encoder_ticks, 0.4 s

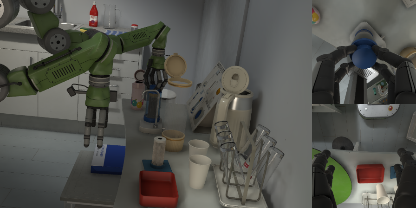R joints -8 -56 92 81 106 164 24, 355 -157 215, 0 0 -100, 0 100 0, 126, tips 18 -74 147, 18 74 147, -18 74 147, -18 -74 147. L joints 31 24 51 31 132 132 -129, 549 476 188, 0 0 -100, 65 -76 0, 27, tips 19 22 145, 18 -21 145, -18 -21 145, -18 22 145. Torso joints 727. Base. Camera 459 -1218 681, 6 95 -32, 99 -3 10
1952,1413,3100,2973,3255,3910,2327,126,18,-74,147,18,74,147,-18,74,147,-18,-74,147,2399,2315,2623,2397,3549,3550,581,27,19,22,145,18,-21,145,-18,-21,145,-18,22,145,727,0,0,2048

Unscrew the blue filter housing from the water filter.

1951,1413,3100,2973,3254,3910,2327,126,18,-74,147,18,74,147,-18,74,147,-18,-74,147,2400,2329,2557,2478,3515,3598,1019,12,18,-5,133,18,16,125,-18,16,126,-18,-16,125,727,0,0,2048
